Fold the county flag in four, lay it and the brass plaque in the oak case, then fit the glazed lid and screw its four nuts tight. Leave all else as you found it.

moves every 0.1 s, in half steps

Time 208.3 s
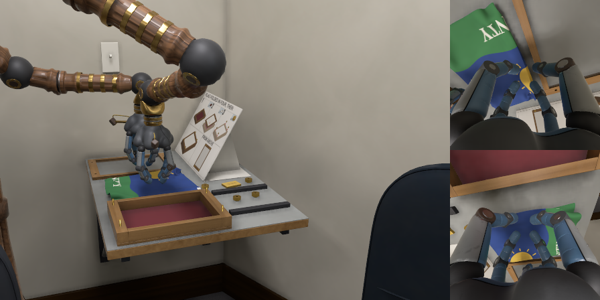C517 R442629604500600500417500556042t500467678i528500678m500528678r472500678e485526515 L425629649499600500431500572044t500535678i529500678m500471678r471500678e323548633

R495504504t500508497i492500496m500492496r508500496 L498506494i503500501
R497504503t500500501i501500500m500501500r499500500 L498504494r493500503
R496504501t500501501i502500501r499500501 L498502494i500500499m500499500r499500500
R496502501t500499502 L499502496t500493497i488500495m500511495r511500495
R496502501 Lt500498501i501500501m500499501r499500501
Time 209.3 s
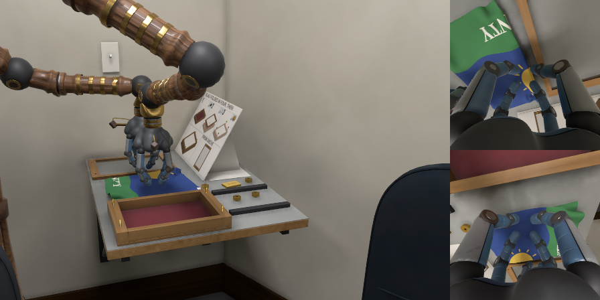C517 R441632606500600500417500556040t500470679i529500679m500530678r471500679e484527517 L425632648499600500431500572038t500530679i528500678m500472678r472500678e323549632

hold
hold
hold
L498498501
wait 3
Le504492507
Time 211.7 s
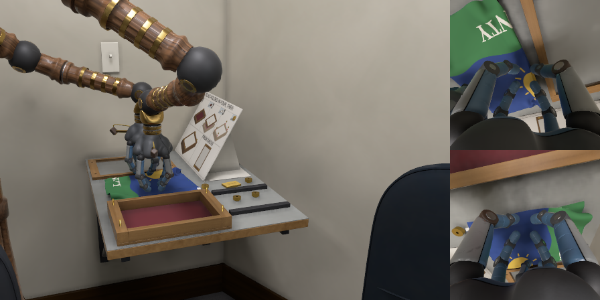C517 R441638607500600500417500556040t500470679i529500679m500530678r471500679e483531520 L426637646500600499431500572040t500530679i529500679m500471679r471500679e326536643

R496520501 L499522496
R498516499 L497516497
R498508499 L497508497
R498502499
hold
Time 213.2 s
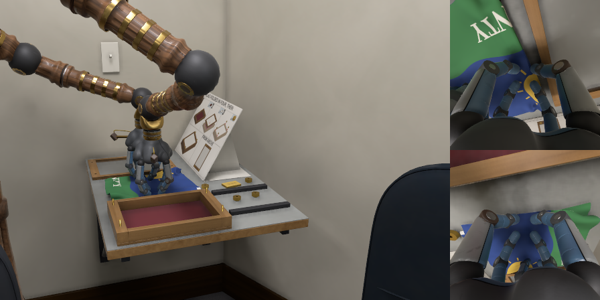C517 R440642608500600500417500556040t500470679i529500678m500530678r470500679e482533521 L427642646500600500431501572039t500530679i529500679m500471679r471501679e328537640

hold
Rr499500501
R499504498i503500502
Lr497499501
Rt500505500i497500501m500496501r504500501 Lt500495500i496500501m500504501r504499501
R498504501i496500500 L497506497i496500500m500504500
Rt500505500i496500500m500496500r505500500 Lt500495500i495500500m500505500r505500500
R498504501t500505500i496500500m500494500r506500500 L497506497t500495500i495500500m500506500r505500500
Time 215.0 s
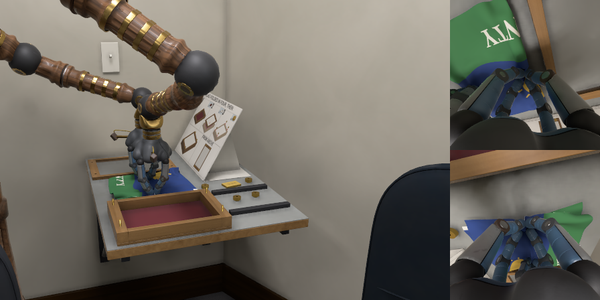C517 R440642609500600500417500556009t500489680i514501680m500518679r478500679e482533522 L427642644500600500431501572013t500511680i514499680m499478679r486499679e328537640

Rt500505497i493500496m500493497r507500497 L498506499t500494496i492501496m501506497r507501496
Rt500513491i480499488m500479489r520500490 Lt500486491i480502488m501519490r521501489
Rt500520486i469499480m500469481r530499482 L498504499t500479485i469502480m501530482r531501481
Rt500522485i466499477m500469479r531499480 Lt500477484i466502476m501531480r531501479
hold
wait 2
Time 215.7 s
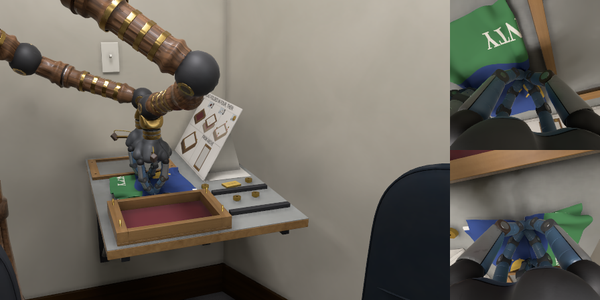C517 R440642609500600500417500556000t500492678i511501679m499512677r483501677e482533522 L427642644500600499431501572006t500508678i511498679m500482678r491499678e328537640

hold
R499492498 L496492501
R499482498 L496482501
R499474496 L496474501
R499470496 L496470499
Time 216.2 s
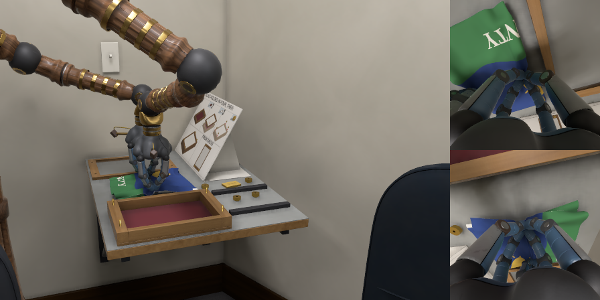C517 R440639609500600500417500556000t500492678i511501679m498511677r483501677e483532521 L427639644500600500431501572005t500508678i511498679m500483677r490499678e327537642

R499470496 L496470501
R497474497 L496474501
R498484499 L496484501
hold
hold
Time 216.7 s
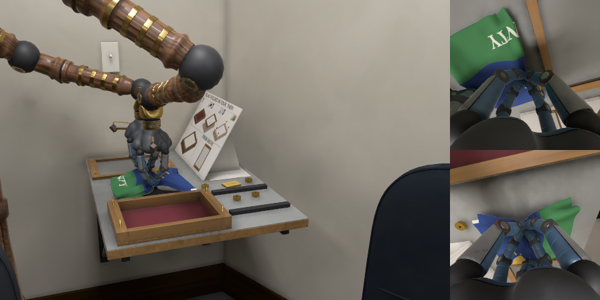C517 R440634609500600500417500556000t500492678i511501679m498511677r483501677e484529521 L427634644500600499431501572005t500508678i511498679m500483677r490499678e325536643

hold
hold
hold
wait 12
R499494496 L498494501
R501474498500496500500 L495472497499496498500
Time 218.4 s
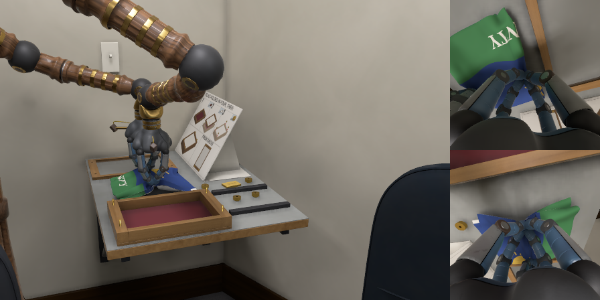C517 R440633609500600500417500556000t500492678i511501679m498511677r483502677e484529521 L427634644500600499431501572005t500508678i511498679m500483677r490499678e325535643

R506450498500490500500 L493448496497490497500
R510428497500484500500 L488428493493484496500e477486526
R513416496499478498500 L486416488488478495500e471486528
R515418493500474500500 L484416482486474494500e465494523
R517428493500474500500 L482426476488472493500
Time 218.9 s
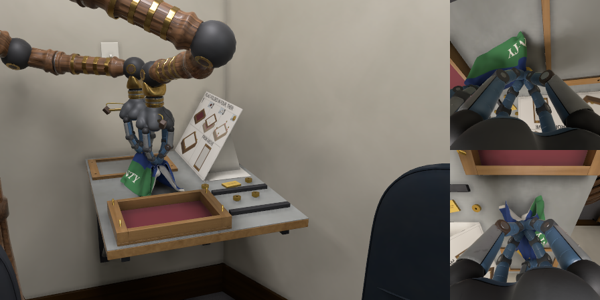C517 R444613608500600501408500539000t500492678i511501679m498511677r483501677e491516520 L424614641507599491419510557005t500508678i511499679m500483677r490499678e316534650

R517448493498472501500 L484446474493472496500
R517468495498468501500 L483466472496470499500
R516480497500466500500m502472481 L482480468496466501500
R516484499500466500500 L481484464498464501500
R514486498500464500500 L482486462500464500500
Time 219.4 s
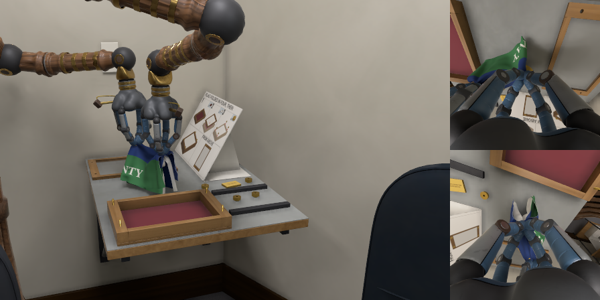C517 R449606607500600500400500509000t500492678i511501679m498511677r483501677e496502521 L420606632511599491405513529005t500508678i511499679m500483677r490499678e309539650

R514488498500464500500 L483490459500464500500e490520488
R513490496500464500500 L485492457500464500500
R513492496500464500500 L489494455500464500500
R513494496500464500500 L492496452500464500500
R511496497500464500500 L494496452500464500500
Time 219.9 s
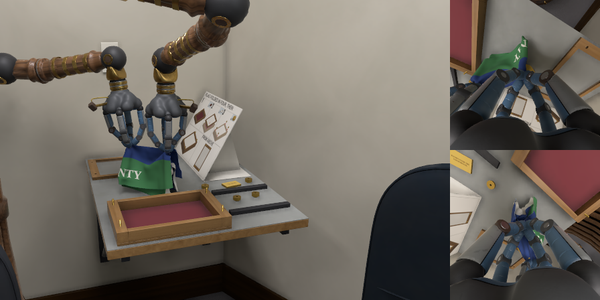C517 R452604607500600500403500477000t500492678i510501678m497511677r483501677e498493523 L418605622514599495401513498005t500508678i510499679m500483677r490499678e306546645

R513496496499464498500 L497496449500464500500
R513498494500464500500 L500498444500464500500e518518471
R515500487500464500500 L507502439500464500500
R516502483500464500500 L512502436500464500500
R518502482500464500500 L515504433500464500500
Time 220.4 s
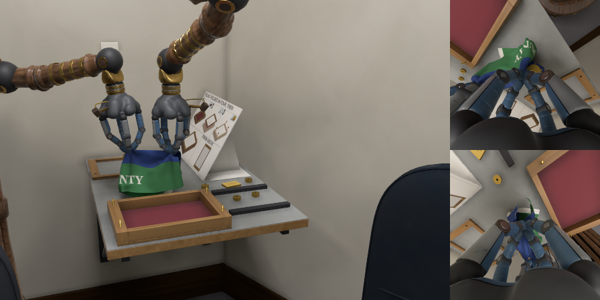C517 R457605604500600500418500442000t500492678i510502678m497511677r483501678e500484524 L420605605514599500409513461005t500508678i510499678m500483677r490499678e310552636

R517504480500464500500 L519506432500464500500
R517506480502464499500 L521508431500464500500
R517506480502466499500 L523506432500464500500e547506461
R515506474500470500500 L524506434500470500500e545500463
R515506468500474500500 L524508436501476498500e543500462
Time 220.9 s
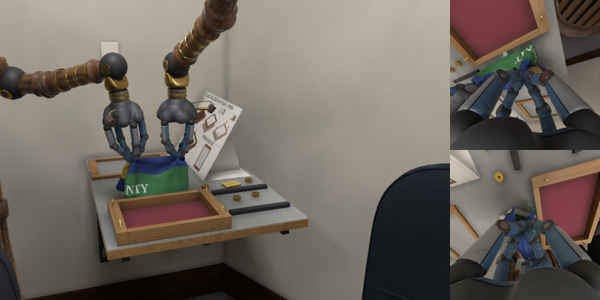C517 R462607599500600500438500421000t500492678i510502678m497511677r483501678e500478522 L426607589512599504424512436005t500508678i510499678m500483677r490499678e322555624

R517508453 L522508435501486498500e540498465
R518508442500496500500i470498478 L521510437e537496470
R519508438 L521510437e537494472
R521510439 L521510437e537494472
R521516439 L519512440e535492471
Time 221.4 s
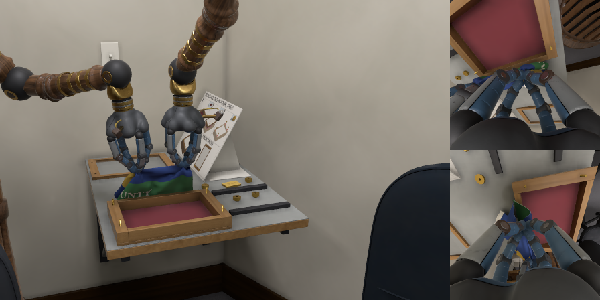C517 R468610583500600500444500417000t500492678i510502678m497511677r483501678e498474509 L433610570513599506428513431005t500508678i510499678m500483677r490499678e332555615

R520520442 L518518442
R519528444 L517528447497500503500
R516536451 L516538449496500507500
R513542454 L517542453496500507500
R514544456 L516546457496500507500
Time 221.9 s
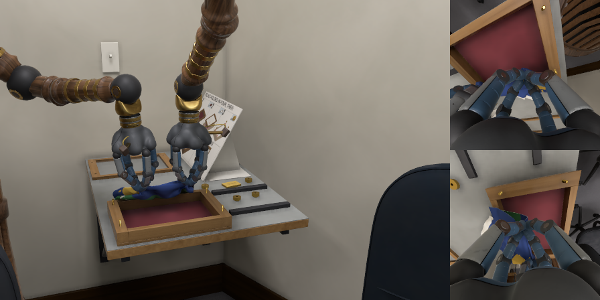C517 R474620569499600500444500417000t500492678i510502678m497511677r483501678e495476498 L438620556507600504428507431005t500508678i510499678m500483677r490499678e341552605

R512546459 L512548459494502508500
R514546458 L512546459496502507500
R512540459 L512540459495500506500
R513532460e489520476 L513532460497500505500
R511526461e487516472 L510528464
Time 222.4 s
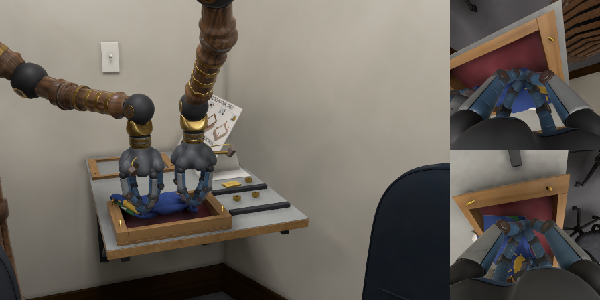C517 R478632558499600500444500417000t500492678i510502678m497511677r483501678e492482492 L442632545499600501427500431005t500508678i510499678m500483677r490499678e350549594

R511520461e487512472 L510522464
R512518463e484516469 L510518464
R511516467e482520468 L509516468
R504510480e490510482 L504510480
Re499502496
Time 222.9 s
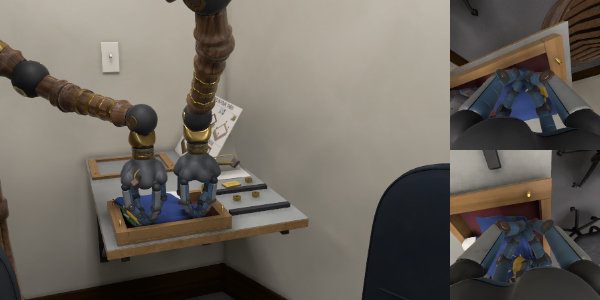C517 R480636550499600500444500417000t500492678i510502678m497511677r483501678e488485484 L445636537499600501428500431005t500508678i510499678m500483677r490499678e354547585

hold
hold
hold
R499498498
L497500497
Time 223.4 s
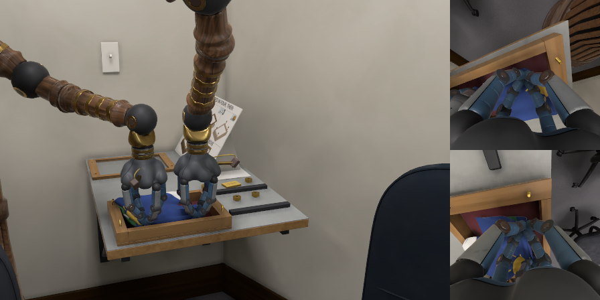C517 R480636550499600500444500417000t500492678i510502678m497511677r483501678e488485484 L445636538500600501427500431005t500508678i510499678m500483677r490499678e354547586

R500498500
hold
hold
hold
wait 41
R493478511 L491478511499500498500
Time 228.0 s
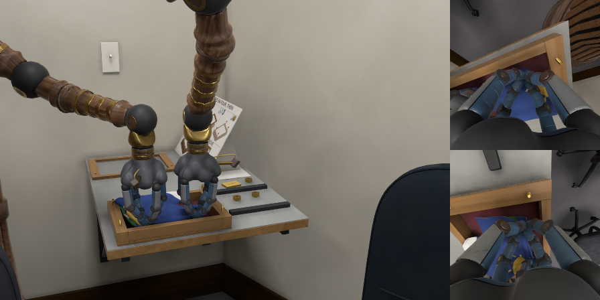C517 R481636551499600500444500417000t500492678i509502678m497511677r483501678e488485484 L445636538500600501427500431005t500508678i510499678m500483677r490499678e354547586

R487456525 L487456525499500496500e485502540
R483446532499500498500 L483446532500500494500e480502546
R483446534 L483446534500500494500e479504542
R481448535500502500500 L483446539500502494500
R481450539499504504500 L480446544500502494500
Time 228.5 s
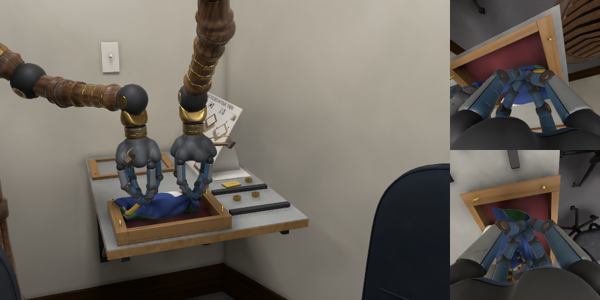C517 R477623559500600500443500418000t500492678i509502678m497511677r483501678e491478488 L442623547506600500427505432005t500508678i510499678m500483677r490499678e347550599

R482452545498506507500 L478446551502504493500
R482454551498506507500e515484535 L478446559503508491500
R479456554498508507500e513486536 L477446563503508491500e483504526
R478456553498508507500e515484542 L476446564503508491500e465502550
R482460550499508509500e514486540 L476448564503508489500e465498557
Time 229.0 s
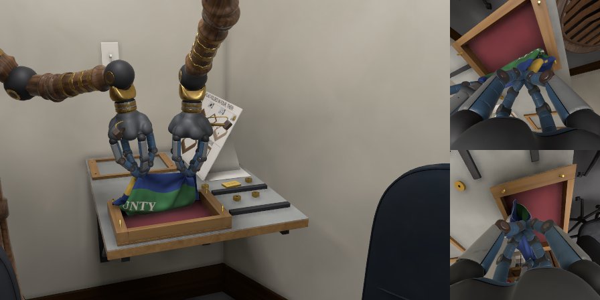C517 R472611573494600498438495422000t500492678i509502678m497511677r483501678e495472497 L437608562516599501424513437005t500508678i510499678m500483677r490499678e335553612

R481466548497510511500e510494534 L479448567503510491500e468496552
R482474543496516516500 L484450563506516494500e476488545
R484482536498522521500 L486452565508522493500e480482546
R485486534499526525500 L488454564509524495500r530501478e481478548
R483490534499526525500 L490452564507524496500e481476548
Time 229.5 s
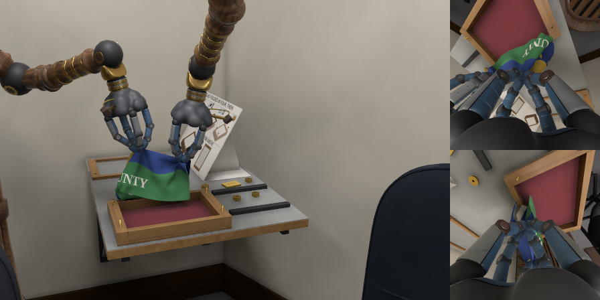C517 R468605584480598498429484431000t500492678i509502678m497511677r483501678e496473503 L433596579524597503417522449005t500508678i510499678m500483677r490499678e326551626

R481492533499526525500 L491452566506524494500e481476548
R479492534499526525500 L491456566506524494500e479474548
R480496529501526523500 L491460559508524498500
R477500528503526522500 L494466554508526500500
R476502524504526522500 L498470549508526500500
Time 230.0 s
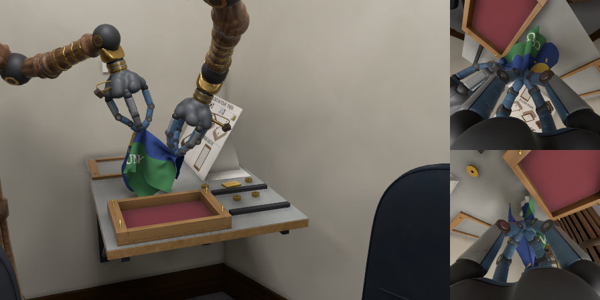C517 R463603593458591505420466451000t500492678i509502678m497511677r483501678e495484501 L432584596529596503408529472005t500508678i510499678m500483677r490499678e320545638

R473504523506528521500 L499472546508526500500
R472506523506528521500e484548476 L499474544509526501500
R470506524506528521500 L497476545509526501500
R469506528506526519500 L499478544507526502500
R469506530508526519500 L501480544507524502500
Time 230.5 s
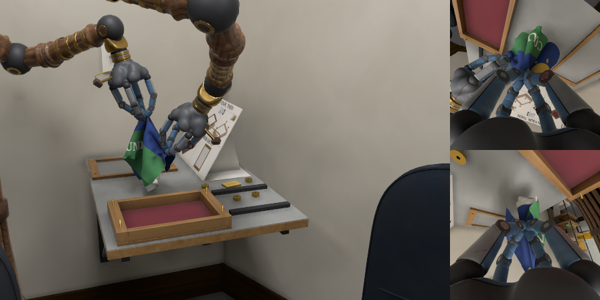C517 R454605602444579524418450472000t500492678i509502678m497511677r483501678e491496495 L432577611529596503404529500005t500508678i510499678m500483677r490499678e318537647

R470508532509526516500 L501482544506522500500e498466528
R469508535511524515500 L500484542506522500500
R469506535511522515500 L502484539508522500500
R472506532508520514500e478546490 L500486534506520500500
R482504518504514507500 L500490521
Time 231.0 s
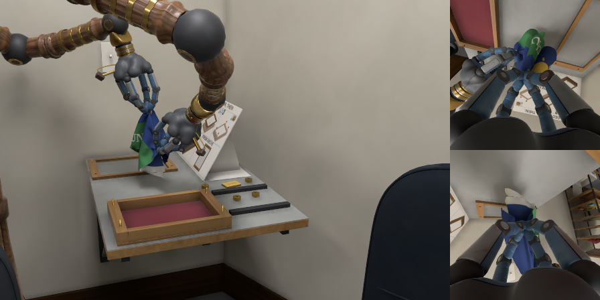C517 R447606613440567543422440484000t500492678i509502678m497511677r483501678e484511490 L433574622529596503406528522005t500508678i510499679m500483677r490499678e316529653

hold
Rm503472480
L497496497502500499500
hold
hold
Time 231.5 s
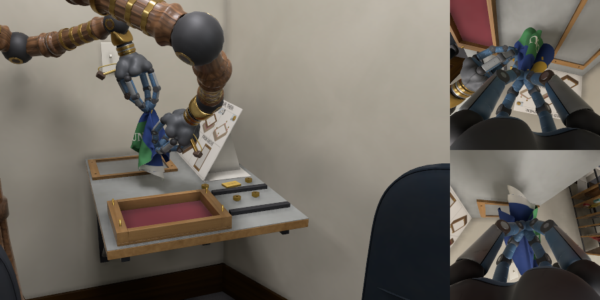C517 R446607613440566545422439486000t500492678i509502678m497511677r483501678e484511489 L433574623529596503407527523005t500508678i510499679m500483677r490499678e317529653

L496496499
hold
hold
hold
hold
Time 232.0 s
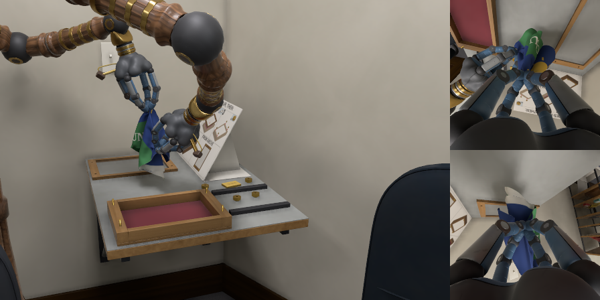C517 R446607613440566545422439486000t500492678i509502678m497511677r483501678e484511489 L433574623529596503407527523005t500508678i510499679m500483677r490499678e316529654

hold
hold
hold
hold
hold
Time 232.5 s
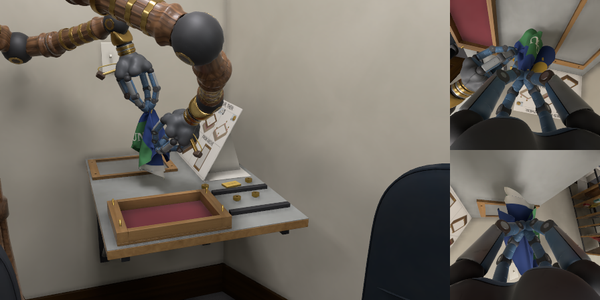C517 R446607613440566545422439486000t500492678i509502678m497511677r483501678e484511489 L433574623529596503407527523005t500508678i510499679m500483677r490499678e316529654

hold
hold
hold
hold
hold
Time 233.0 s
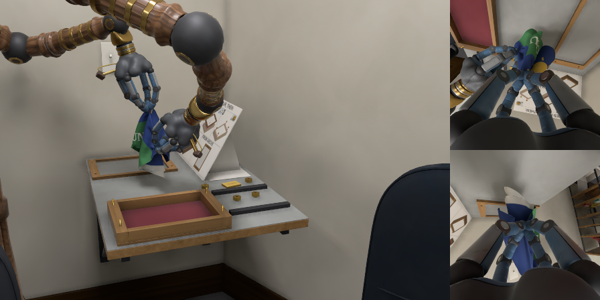C517 R446607613440566545422439486000t500492678i509502678m497511677r483501678e484511489 L433574623529596503407527523005t500508678i510499679m500483677r490499678e316529654

hold
hold
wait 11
R514502490499500496500 L508502491
R527504479496500495500 L521506485
R534504475496498493500 L526506482
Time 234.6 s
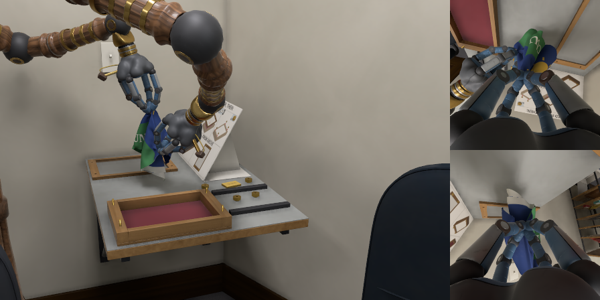C517 R448607612441567545421440487000t500492678i509502678m497511677r483501678e483510488 L435574622529596503407527523005t500508678i510499679m500483677r490499678e319529652

R536504474496498493500 L524506482501502498500
R535504477496500493500e508480500 L522508483
R532504476495500491500 L522510483
R534502473492494488500 L518514478500496500500
R539502469489490485500 L515522474498490501500
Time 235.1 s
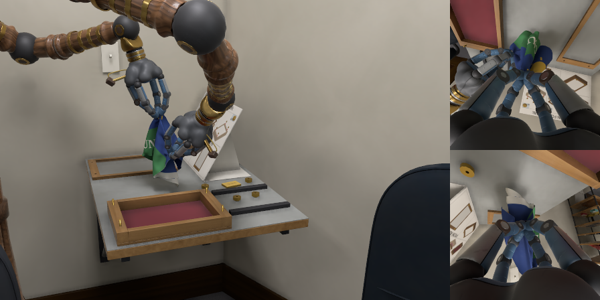C517 R458609605446573541417445488000t500492678i509502678m497511677r483501678e485504487 L442578617529596503407527524005t500508678i510499678m500483677r490499678e325529648

R544502468488486483500e523454522 L513530469496486501500
R546502465487484479500 L512536465497484503500
R545500463487482477500 L511538461497484503500
R543502462486482475500 L509540460495482504500e522516470
R538504466486480475500 L504542457495480504500e524514470
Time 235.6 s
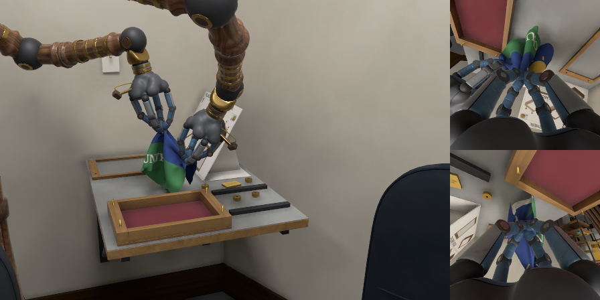C517 R473610594457587523410461480000t500492678i509502678m497511677r483501678e491491492 L447589607525597503403524507005t500508678i510499678m500483677r490499678e332533641

R529504470489476476500 L501544456495478506500
R522506477492474475500e518464538 L499546454494474508500
R518508478493474477500e517462535 L497546451495474510500
R514510479493474477500 L496546451495474510500
R511512480493474477500 L496546451495474510500
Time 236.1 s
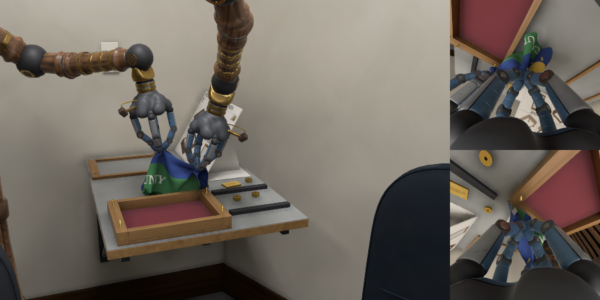C517 R480613587474596508410479461000t500492678i509502678m497511677r483501678e495480500 L447602595515599503403516483005t500508678i510499678m500483677r490499678e338539630

R507514483496474478500 L494546452494474508500
R504518484496474480500 L492546454496476507500
R498520486497476484500 L493546456496478507500
R494524487498478488500 L494544460498478507500e518506463
R492528488501478489500 L493542462499478504500e517506466
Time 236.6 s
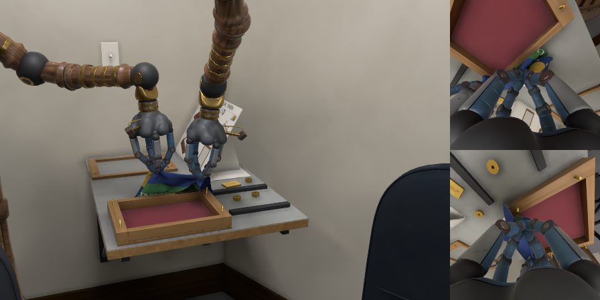C517 R482619583488599500420491441000t500492678i509503678m496510677r483501678e497478507 L445615583506600502408507461005t500508678i510499678m500483677r490499678e343543619

R490530488501478489500 L492542461499478504500t500478485e514510464
R486530490501478489500 L490544459497478505500e514512462
R487524491501482491500 L493534469499482502500t500496500i501501500m500497501r498501501
R494510495 L495514485
L496502495500498500500t500494501i500501500m500498501
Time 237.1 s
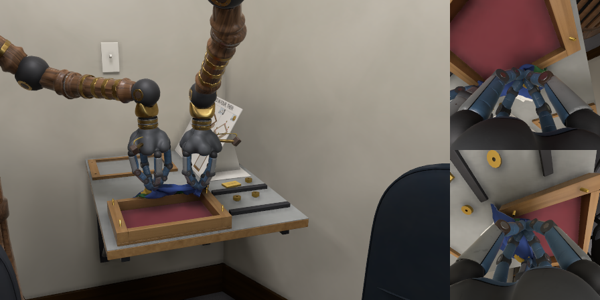C517 R480626581496600500430497429000t500492678i509503678m496510677r483501678e498482509 L444625575503600502416503446008t500508680i513498679m500481678r488498679e345546612

L496498499t500491498i493502497m500504498r506502497
Lt500485490i480502488m500517491r519503489
R498498499 Lt500477483i469502479m500528483r530503480
Lt500476482i466502476m500530481r533503477
Lm500529481
